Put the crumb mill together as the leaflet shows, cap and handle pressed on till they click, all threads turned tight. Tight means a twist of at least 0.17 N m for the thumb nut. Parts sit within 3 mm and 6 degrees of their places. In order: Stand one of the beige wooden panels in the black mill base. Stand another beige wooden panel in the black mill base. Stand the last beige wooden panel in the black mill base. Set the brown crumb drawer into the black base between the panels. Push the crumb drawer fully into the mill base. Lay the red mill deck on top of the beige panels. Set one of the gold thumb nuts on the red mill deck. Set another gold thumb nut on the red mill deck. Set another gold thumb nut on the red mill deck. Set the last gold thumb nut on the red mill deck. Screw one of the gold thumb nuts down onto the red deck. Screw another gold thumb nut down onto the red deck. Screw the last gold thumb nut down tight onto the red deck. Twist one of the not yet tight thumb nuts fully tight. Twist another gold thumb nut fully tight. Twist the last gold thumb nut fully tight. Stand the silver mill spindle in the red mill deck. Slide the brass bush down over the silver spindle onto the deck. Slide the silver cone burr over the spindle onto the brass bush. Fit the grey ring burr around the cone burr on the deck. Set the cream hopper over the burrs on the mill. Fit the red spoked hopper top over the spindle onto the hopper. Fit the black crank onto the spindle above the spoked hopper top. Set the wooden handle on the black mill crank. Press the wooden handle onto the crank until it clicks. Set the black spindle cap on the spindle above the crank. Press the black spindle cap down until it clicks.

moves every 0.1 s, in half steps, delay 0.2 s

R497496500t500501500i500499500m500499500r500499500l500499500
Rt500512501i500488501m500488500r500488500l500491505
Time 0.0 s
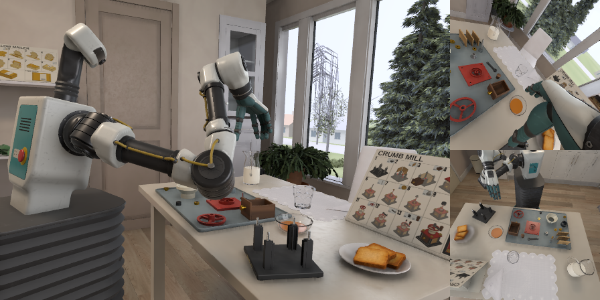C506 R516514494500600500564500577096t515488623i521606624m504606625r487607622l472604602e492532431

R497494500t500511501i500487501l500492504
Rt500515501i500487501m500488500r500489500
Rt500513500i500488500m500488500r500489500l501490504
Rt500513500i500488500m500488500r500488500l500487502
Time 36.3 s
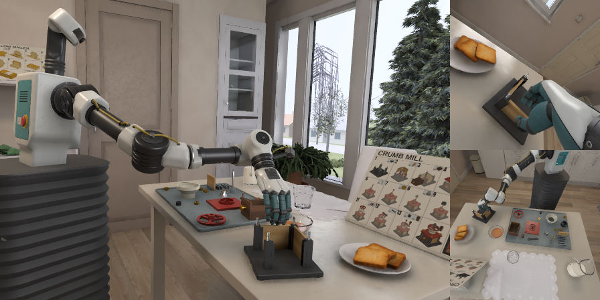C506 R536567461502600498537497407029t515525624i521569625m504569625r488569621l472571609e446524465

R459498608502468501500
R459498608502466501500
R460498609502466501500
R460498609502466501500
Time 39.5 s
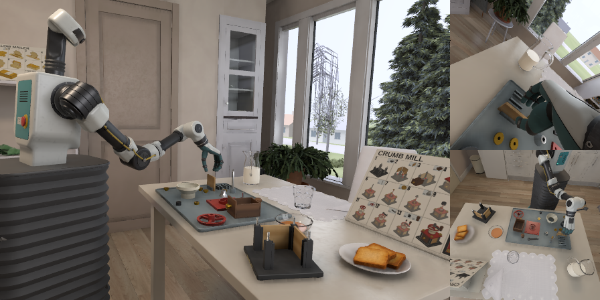C506 R479567630500600499583501556031t515524624i521570625m504570625r488570621l472572609e406543562

hold
hold
R497498500
R497504500t500506500i500496500m500495500r500495500l500495500
R499516502
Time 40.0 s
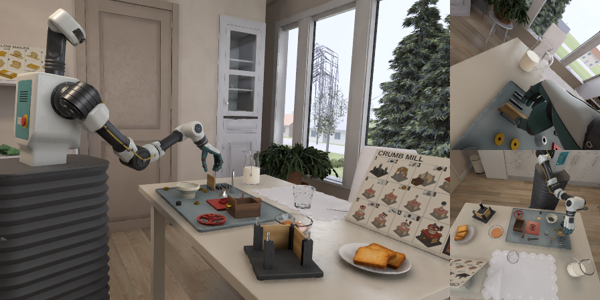C506 R478566630500600500583500556031t515524624i521570625m504570625r488570621l472572609e406544562

R500528500498500499500t500506500i500496500m500495500l500495500
R498534499t500505500i500496500m500495500r500495500l500494500
R497530500t500504500i500496500m500495500r500495500l500494500
R497520500t500504500i500496500m500495500l500494500
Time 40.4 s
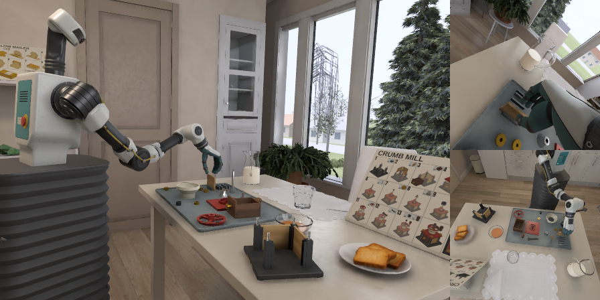C506 R479570630500600500583500556021t515529624i521566625m504565625r488565621l472567609e405544562

R497508500t500504500i500496500m500495500r500495500l500494500
Rt499504500i500496500m500495500r500495500l500494500
Rt499505500i500495500m500495500r500495500l500494500
R498498499t500505500i500495500m500495500r500495500l501495500
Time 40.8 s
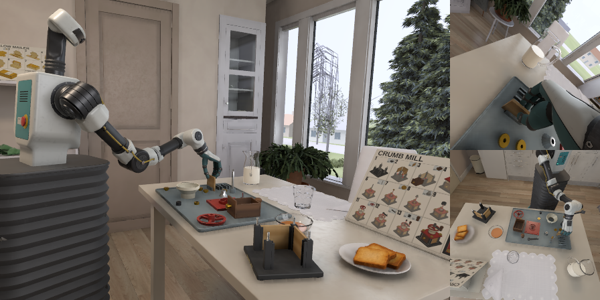C506 R479575630500600500583500556011t516534625i521561625m504559625r488560621l472560609e405546561

Rt500505500i500495500m500495500r500495500
Rt500502499i500499500m500499499r500496500
Rt501509496i499497498m500498498r500497500
Rt502516494i499494497m500497497r500498499
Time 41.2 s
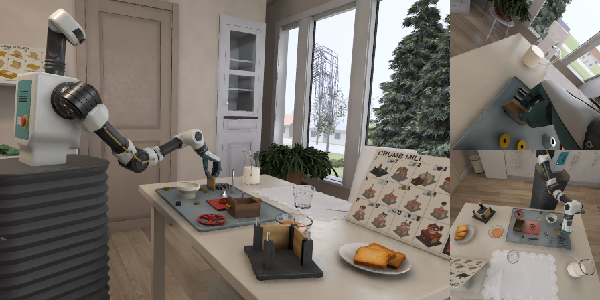C506 R479576630500600500583500556004t515537625i521557626m504555626r488554622l473553610e405546560

Rt502519493i499492497m500495498r500497499
hold
Rt501517494
Rt501516494r501496498
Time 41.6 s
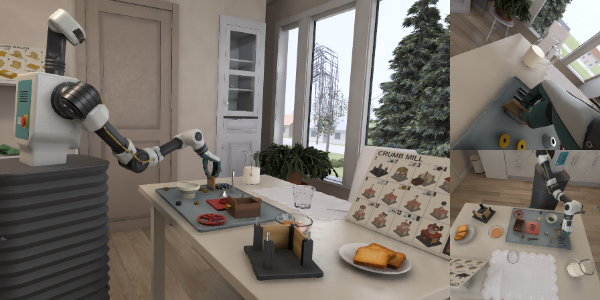C506 R479576630500600500583500556002t515539624i521557625m504555625r487553622l473553610e405546560

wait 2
R498474499
R498452499
R497438500
R497444500
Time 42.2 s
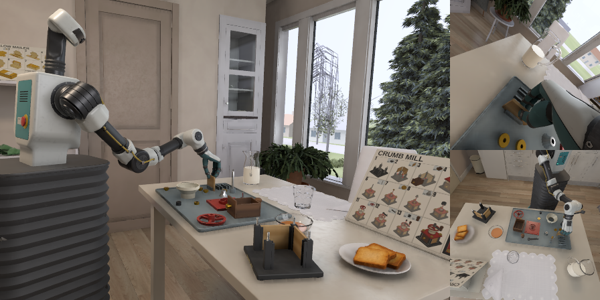C506 R479575630500600499583500556002t515539624i520557625m504555626r487553622l473553610e405546561

R497464500
hold
hold
Rt500516494i500491497r500499500
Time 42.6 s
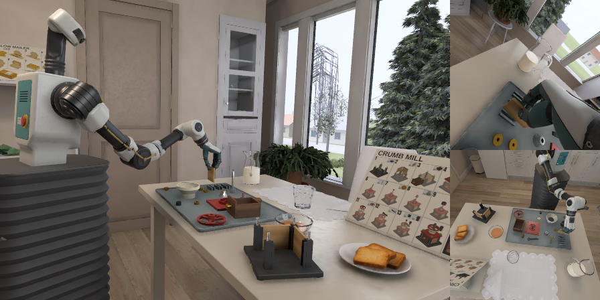C506 R479564630500600500583500556002t516539624i520557625m504554625r487551621l473553610e406543563

R498494499
R498478499
R497460500t499516494i500491496r501497499
R497444500
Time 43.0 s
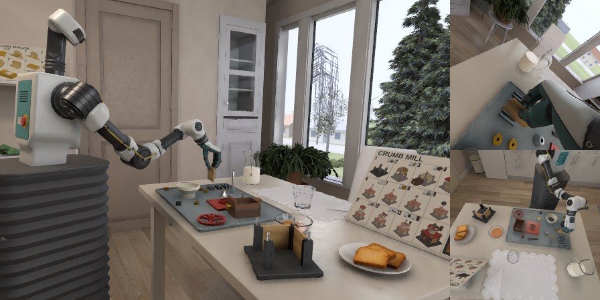C506 R479564630500600499583500556002t515539624i521557626m504555625r487552622l473553610e406543563

R496440499
R498444499
R498458499
R498474499
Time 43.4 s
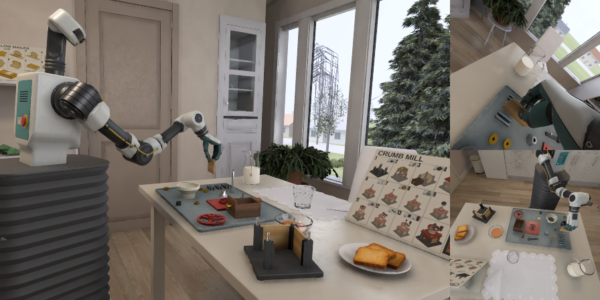C506 R479553630500600500583500556002t515539624i521557625m504554625r488552622l473553610e408539565

hold
hold
B500500499
B502496491
B505488475
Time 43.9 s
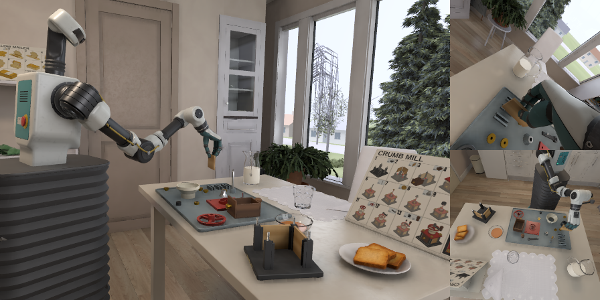C506 R479549630500600500583500556002t515539624i521557625m504554625r488552622l473553610e409537566

B509480459
B512474446
B513470437
B513468434
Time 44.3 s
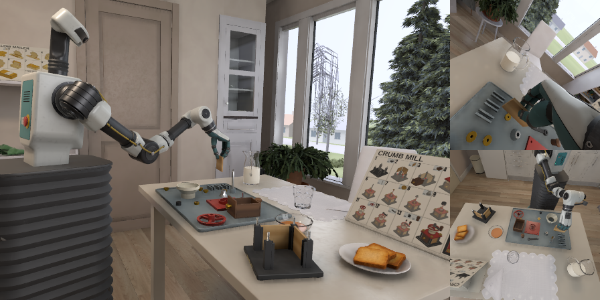C506 R493549616501600499588500548002t515539624i521557625m504554625r488552622l473553610e416537560

B513470437
B511474445
B508480457
B505488473
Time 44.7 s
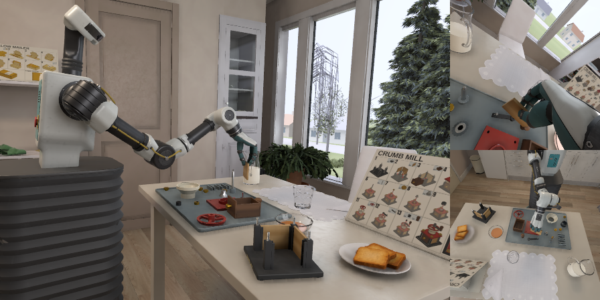C506 R522550579500600500595500531002t515539624i521557625m504554625r488552622l473553610e435537540

hold
hold
hold
hold
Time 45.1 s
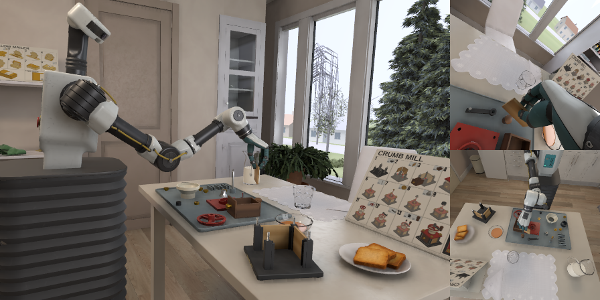C506 R529550565500600500597500524002t515539624i521557625m504554625r488552622l473553610e441537530

Rt498515494r500496498
hold
hold
hold
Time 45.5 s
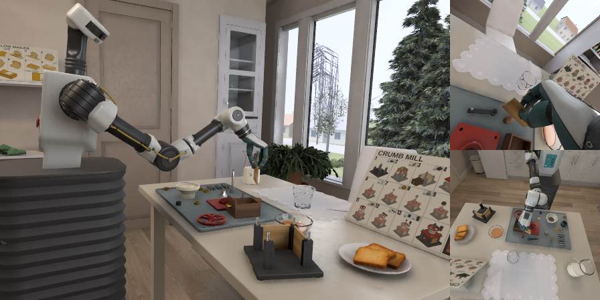C506 R529550566500600499597500524002t515539624i521557625m504554625r487551622l473553610e441537530

R498494474500508500500
R503494443500518500500
R506494414500526500500
R507494400500532500500
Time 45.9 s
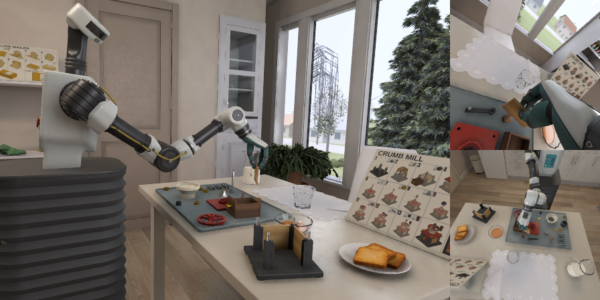C506 R530549562500600500598500520002t515539624i521557625m504554625r487551622l473553610e441537529

R507492393501534498500
R507492393500534500500
R505492391500534500500
R505492391500534500500
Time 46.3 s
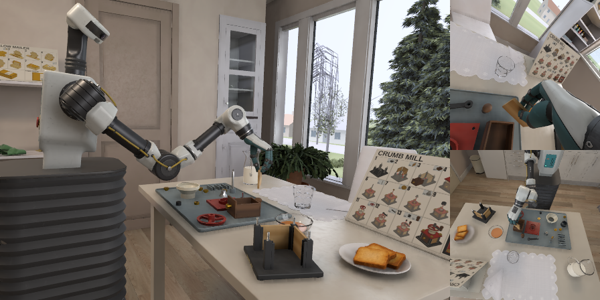C506 R532549541501600500600499498002t515539624i521557625m504554625r487551622l473553610e444543520

R507492393498534499500
R507490393498534499500
R507492393500534500500
R507492393500534500500
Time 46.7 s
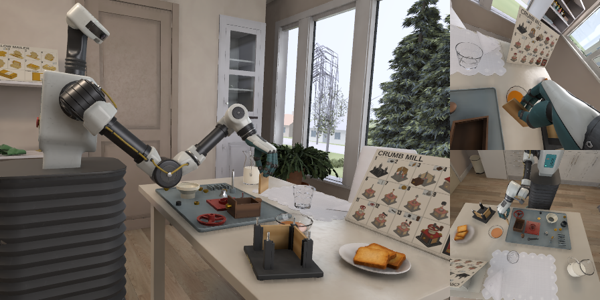C506 R534548518501600500596499473002t515539624i521557625m504554625r487551621l473553610e448547507

R507490393498534499500
R507490393498534499500
R507492393500534500500
R505492391500536500500
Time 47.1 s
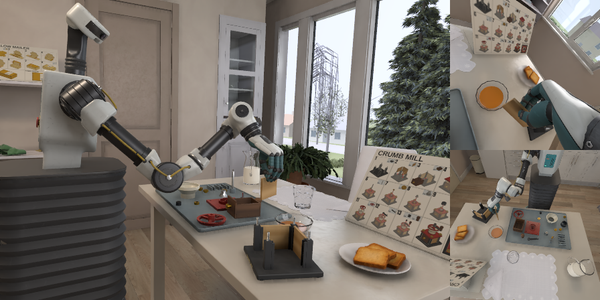C506 R536547495502600500587499450002t515539624i521557625m504554625r487551621l473553610e452548492

R505492391498536499500
R507490393498534499500
R507490393498534499500t497515494i499492497
R507490393498534499500
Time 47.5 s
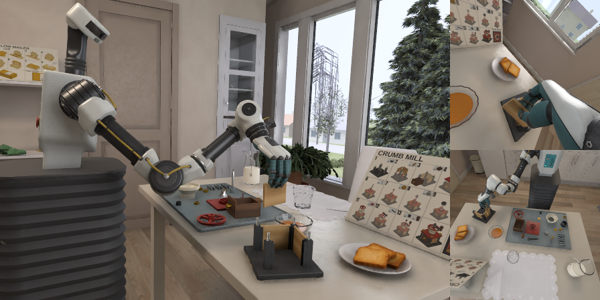C506 R537546472502600500571498430002t515539624i521557625m504554625r487551621l473553610e455545475

R507492393500534497500
R507494393500534497500
R506506401500532500500
R505520416500526500500
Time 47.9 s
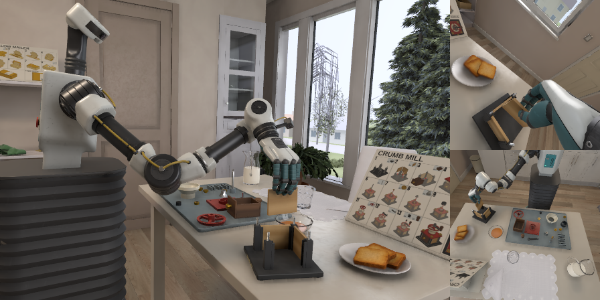C506 R540545449503600499551498414002t515539624i521557625m504554625r487551621l473553610e457539460

R502536448498516499500
R498542479498508499500
R496526495
R497506500
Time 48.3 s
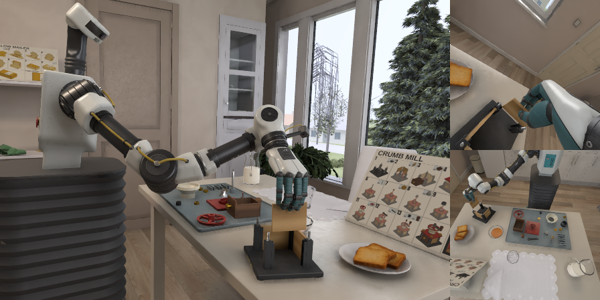C506 R541551434502600499537498407002t515539624i521557625m504554625r487551621l473553610e457535452

hold
hold
R499498502502500501500
R500502503502500504500
hold
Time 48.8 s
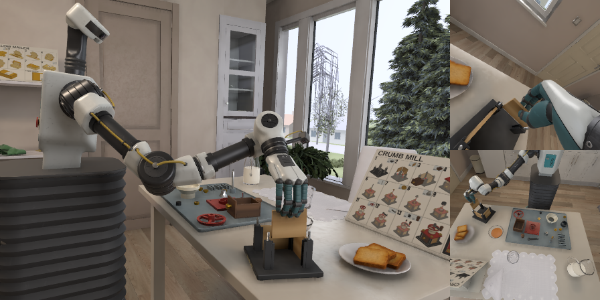C506 R541554433503600499536498407002t515539624i521557625m504554625r487551621l473553610e455537452

hold
hold
hold
hold
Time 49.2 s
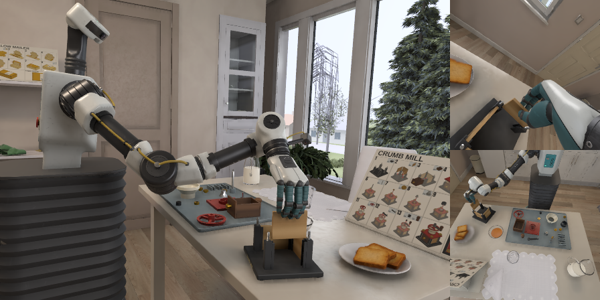C506 R541555434501600500536499407002t515539624i521557625m504554625r487551621l473553610e456536453

R497500500
R496506499501502498500
R496508499
R497506500
R497502500
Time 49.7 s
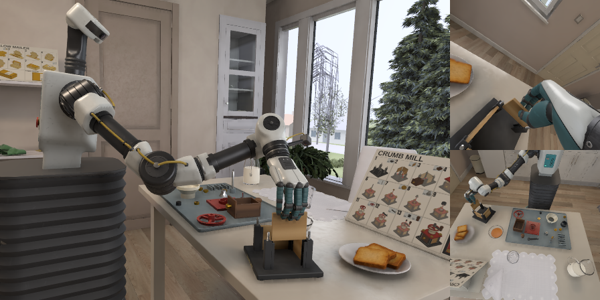C506 R541556434501600500535500406002t515539624i521557625m504554625r487551621l473553610e456537453

hold
R497496500
hold
R497500500
R497516500
